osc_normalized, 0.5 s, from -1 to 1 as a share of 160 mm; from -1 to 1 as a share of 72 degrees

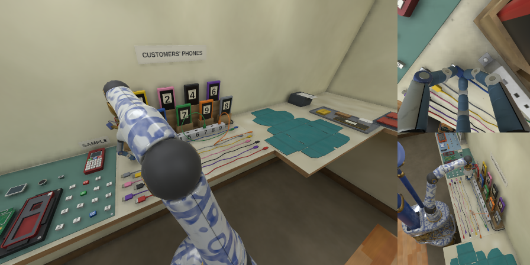R 487 165 33, 0 3 -100, 27 -96 -3, 10, tips 0 -22 146, 8 4 145, -8 3 145. Base. Head -26 35. Camera 19 112 416, 74 -36 -57, -44 -90 0

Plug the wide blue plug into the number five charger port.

[0.000, -0.001, 0.028, 0.000, 0.000, 0.000, 1.00, 0.000, 0.012, -0.005, -0.015, -0.009, -0.013, 0.012, -0.009, -0.013, 0.000, 0.000, 0.000, 0.000, 0.000]
